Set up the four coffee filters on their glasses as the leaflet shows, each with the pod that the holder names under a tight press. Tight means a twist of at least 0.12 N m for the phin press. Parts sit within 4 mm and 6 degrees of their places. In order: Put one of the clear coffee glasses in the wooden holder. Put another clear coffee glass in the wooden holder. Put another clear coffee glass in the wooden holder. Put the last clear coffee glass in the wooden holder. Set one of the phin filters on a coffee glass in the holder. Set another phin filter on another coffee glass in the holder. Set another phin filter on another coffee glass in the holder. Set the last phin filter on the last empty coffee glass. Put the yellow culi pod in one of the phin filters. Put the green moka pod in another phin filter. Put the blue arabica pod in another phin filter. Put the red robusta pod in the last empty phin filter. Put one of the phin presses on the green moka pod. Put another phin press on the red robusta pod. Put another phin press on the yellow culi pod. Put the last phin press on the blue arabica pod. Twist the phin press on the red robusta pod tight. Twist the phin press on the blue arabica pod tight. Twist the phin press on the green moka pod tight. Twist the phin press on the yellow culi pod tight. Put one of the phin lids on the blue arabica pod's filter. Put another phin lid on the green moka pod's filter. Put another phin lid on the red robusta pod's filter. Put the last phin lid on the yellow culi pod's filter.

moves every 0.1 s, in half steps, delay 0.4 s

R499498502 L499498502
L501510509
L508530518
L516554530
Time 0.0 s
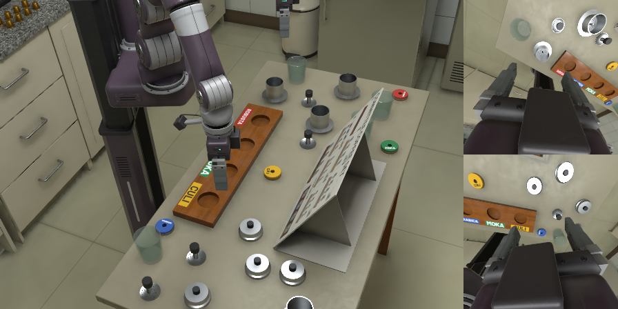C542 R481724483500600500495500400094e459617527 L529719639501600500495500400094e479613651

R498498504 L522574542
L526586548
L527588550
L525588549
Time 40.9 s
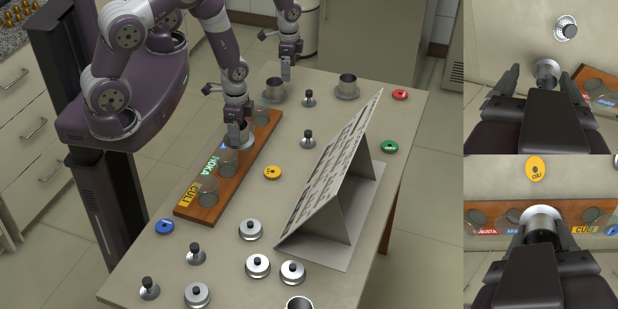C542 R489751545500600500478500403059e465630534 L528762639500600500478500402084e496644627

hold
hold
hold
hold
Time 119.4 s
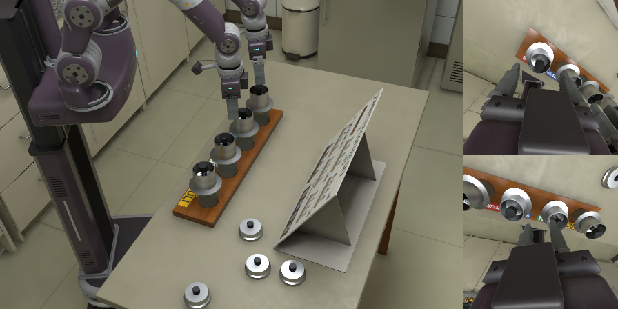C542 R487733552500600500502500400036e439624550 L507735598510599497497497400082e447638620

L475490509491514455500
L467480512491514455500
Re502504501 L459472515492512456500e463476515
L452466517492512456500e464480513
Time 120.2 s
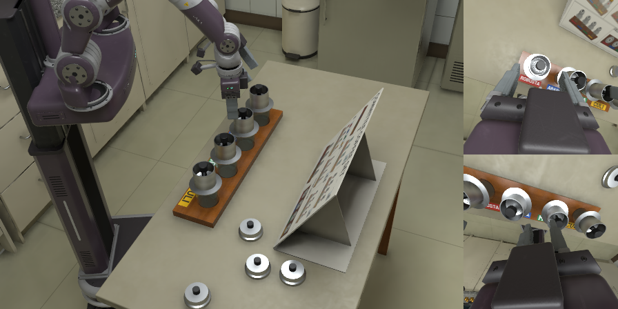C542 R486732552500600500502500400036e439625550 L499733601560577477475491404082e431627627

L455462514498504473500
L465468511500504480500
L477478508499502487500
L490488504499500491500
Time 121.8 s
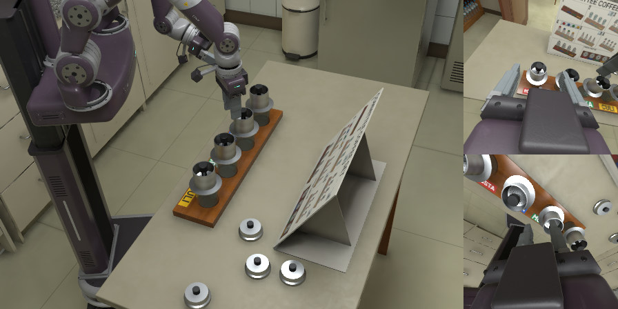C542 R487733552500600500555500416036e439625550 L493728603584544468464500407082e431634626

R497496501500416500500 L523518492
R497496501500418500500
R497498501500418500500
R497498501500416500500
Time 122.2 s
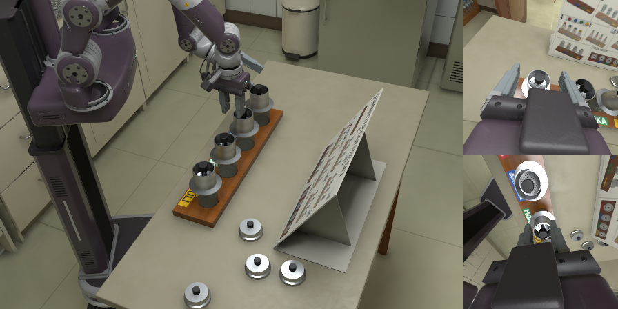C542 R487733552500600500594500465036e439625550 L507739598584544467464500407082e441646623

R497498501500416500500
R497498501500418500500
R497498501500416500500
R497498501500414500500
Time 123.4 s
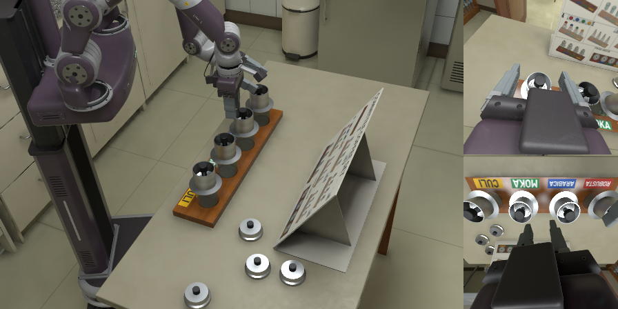C542 R487732552500600500523500597036e439625550 L508740597583544467464500407082e442647623

hold
hold
hold
hold
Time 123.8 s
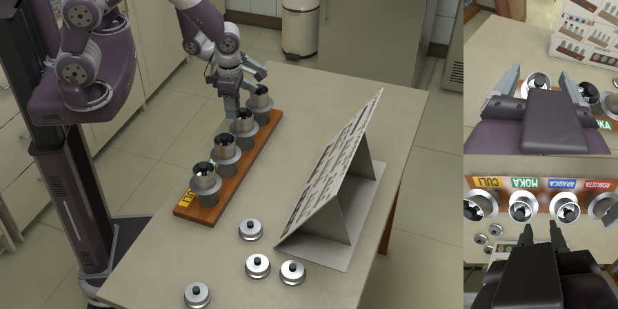C542 R487732552500600500522500597036e439625550 L508740597583544467464500407082e442647623

hold
R503502519500498500500 L498518499
R512504540500494500500 L499540497499500497500
R525506560500488500500 L499552497
R531508578500482500500 L498552499
R533510587501480498500 L497544501
R532510589503478499500 L497530503
R533510587503478499500 L497516503
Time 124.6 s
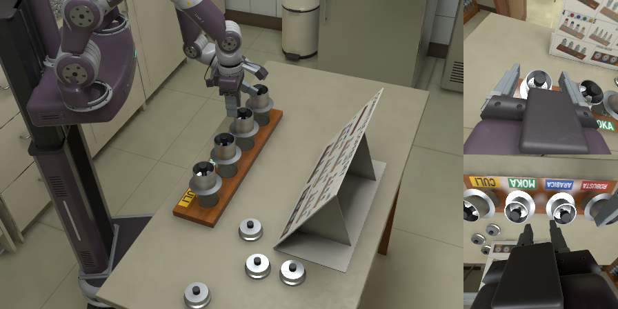C542 R489733558500600500519500598036e441627554 L508746597584543467464500407082e445655621

R533512587501478498500
R533512587501478498500
R532510585503478499500 L498498499500500500471
R526506567503486499500
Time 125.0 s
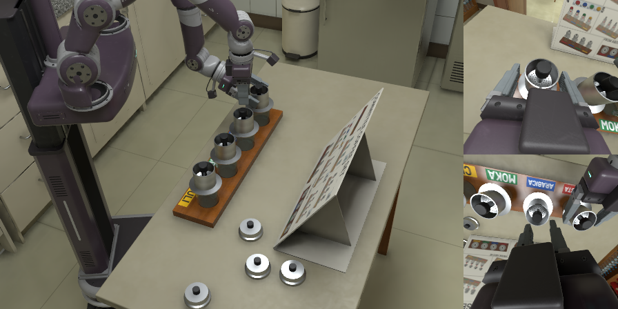C542 R496736576499600500504500600036e447634564 L508754597584543467464500407082e447661620

R519504549501492498500
R509502525
hold
L498498499500500500492
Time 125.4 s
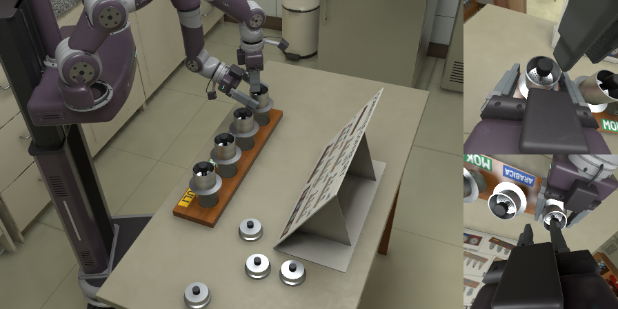C542 R504738594500600500489500599036e451642573 L508755597584543467464500407060e447661620

R498498499
hold
hold
hold
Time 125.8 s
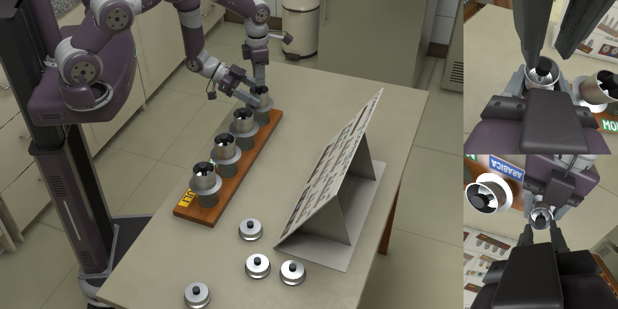C542 R506739598500600500487500599036e452644575 L508755597584543467464500407059e447661620

R496512498
R494526498502498501500
R494528498
R496522500500500500500
R497512501
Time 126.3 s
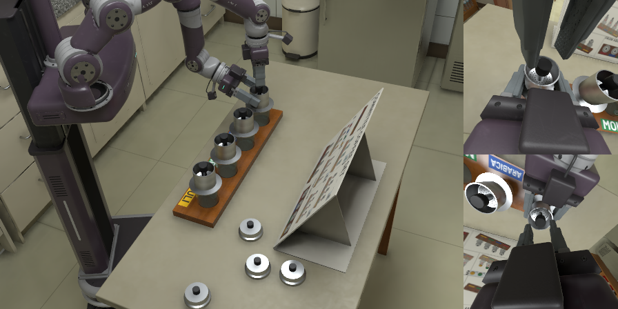C542 R506739598500600500487500599036e452645575 L508755597584543467464500407059e447661620

hold
R498498499
R496498498500500500476
hold
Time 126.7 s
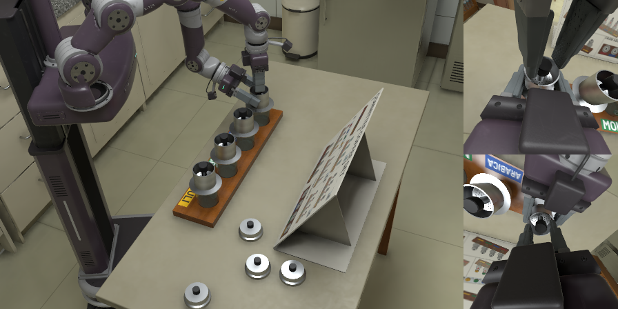C542 R505745598500600500486500599036e454648576 L508755597584543467464500407059e447661620

hold
hold
R498498499500508500500
R498498499500546500500
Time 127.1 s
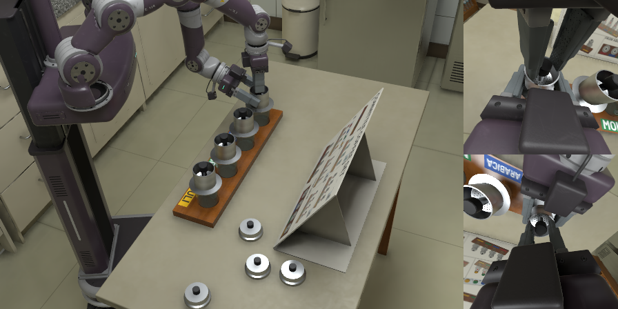C542 R505745598500600500486500599024e454647576 L508755597584543467464500407059e447661620

R498498499500586500500
R498498499500606500500
R498498499500610500500
R498498499498610499500
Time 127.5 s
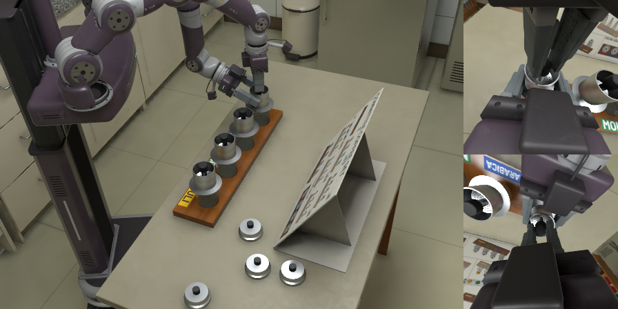C542 R505745598500600500500500600024e454647576 L508755597584543467464500407059e447661620

R498498499498610499500
R498498499500610500500
R496498498500610500500
R496498498500610500500
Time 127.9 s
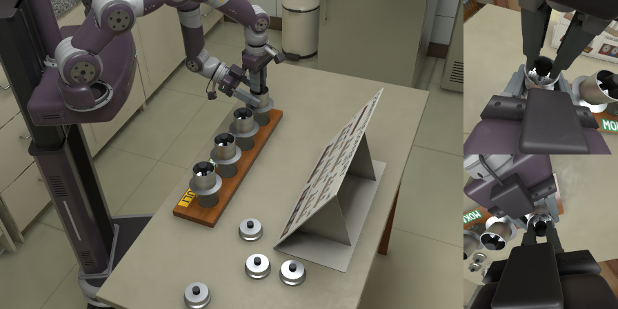C542 R505745598500600500572500569024e453647576 L508755597584543467464500407059e447661620

R496498498500610500500
R496498498500610500500
R496498498500610500500
R496498498500610500500
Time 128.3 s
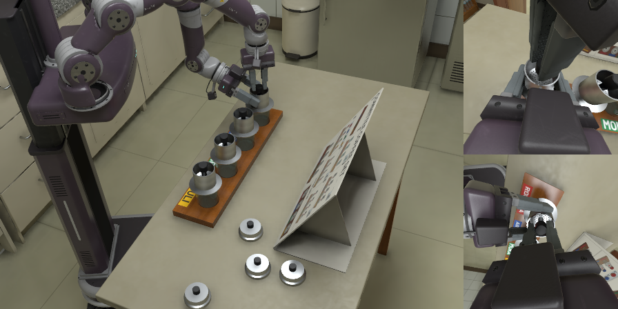C542 R506745598501600500600499494024e453647576 L508755597584543467463500407059e447661620

R496498498500610500500
R496498498500610500500
R496498500500610500500
R496498500500610500500
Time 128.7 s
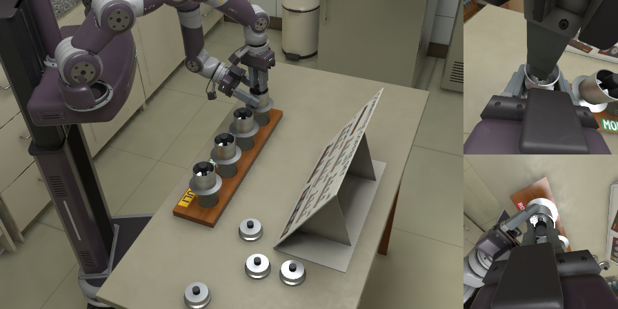C542 R506745598501600500564499423024e453647576 L508755597584543467463500407059e447662620

R496498500502610501500
R496498500502610501500
R496498500500610500500
R496498500500610500500
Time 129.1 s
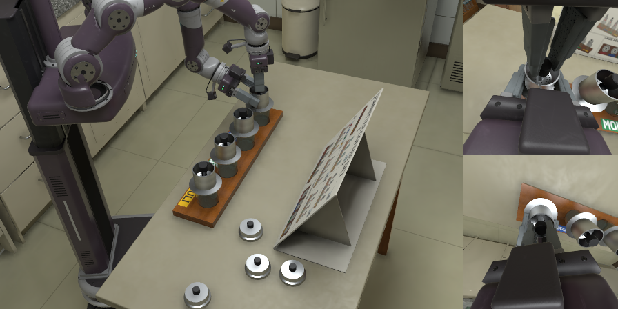C542 R506745598500600499487499401024e453648576 L508755597584543467464500407059e447662620

R496498500500610500500
R496498500501610498500
R496498500501610498500
R496498500500610500500
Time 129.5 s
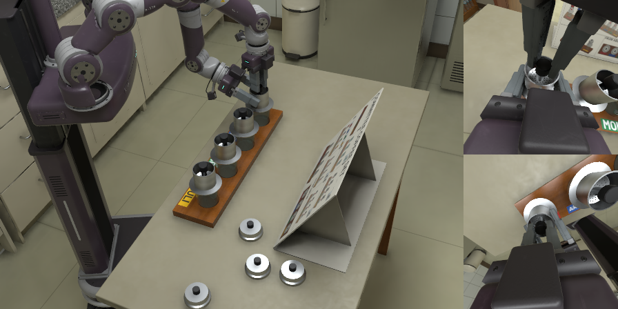C542 R506745598500600499418499442024e454648576 L508755597584543467464500407059e447662620

R497498501500610500500
R497498501501610498500
R497500501501602498510
R497498501500564500507
